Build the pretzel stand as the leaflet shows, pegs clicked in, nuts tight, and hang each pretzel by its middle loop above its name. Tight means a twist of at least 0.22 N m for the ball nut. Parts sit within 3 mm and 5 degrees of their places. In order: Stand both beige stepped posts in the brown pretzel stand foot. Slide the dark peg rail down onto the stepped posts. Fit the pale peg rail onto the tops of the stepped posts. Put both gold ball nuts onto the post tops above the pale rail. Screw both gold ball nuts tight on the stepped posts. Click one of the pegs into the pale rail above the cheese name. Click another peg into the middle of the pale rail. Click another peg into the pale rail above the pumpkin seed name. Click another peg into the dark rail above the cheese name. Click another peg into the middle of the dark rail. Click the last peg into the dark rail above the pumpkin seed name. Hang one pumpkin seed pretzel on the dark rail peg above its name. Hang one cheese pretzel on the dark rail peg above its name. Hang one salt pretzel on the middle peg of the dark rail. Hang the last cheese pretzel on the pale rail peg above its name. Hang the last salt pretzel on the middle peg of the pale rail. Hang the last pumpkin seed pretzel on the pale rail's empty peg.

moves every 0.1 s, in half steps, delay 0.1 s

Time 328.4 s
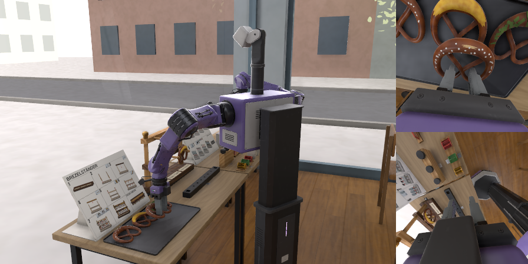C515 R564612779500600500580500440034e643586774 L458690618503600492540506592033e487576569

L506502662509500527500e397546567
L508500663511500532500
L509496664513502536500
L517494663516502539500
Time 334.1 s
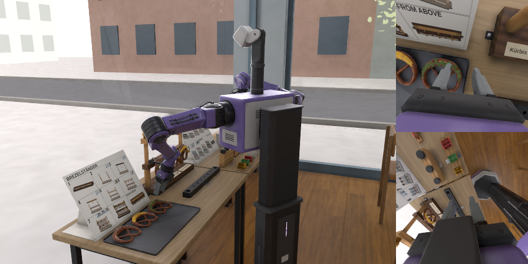C515 R564612778500600500580500440034e643586774 L447688659473596506539505592050e463587586

L473500332488500462500
L474494334490500466500
L480496340491500469500
L484502353492500471500
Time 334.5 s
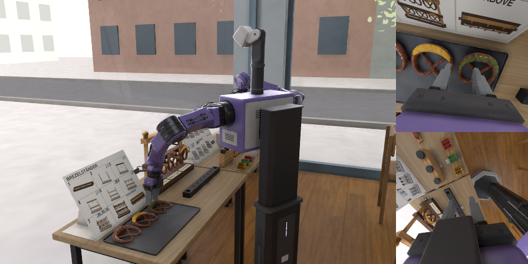C515 R564612779500600500580500440034e643586774 L443688635491600501540503592050e476584575

L489516385494500477500
L493526420497500483500
L496524455498500490500
hold
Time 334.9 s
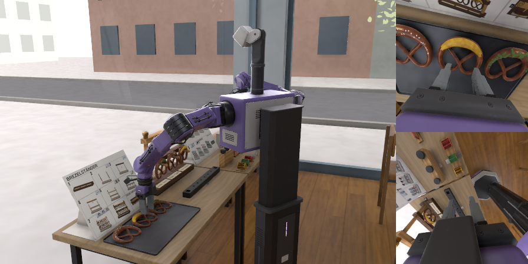C515 R564612778500600500580500440034e643586774 L441690616504600498540500592050e483581570

hold
hold
hold
L502522501
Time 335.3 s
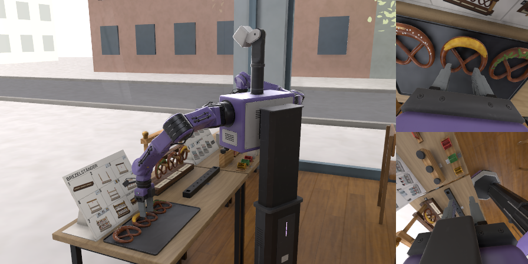C515 R564612779500600500580500440034e643586774 L441691615505600498540500592050e483581571

L504544502
L504558500
L502554501
L503538499
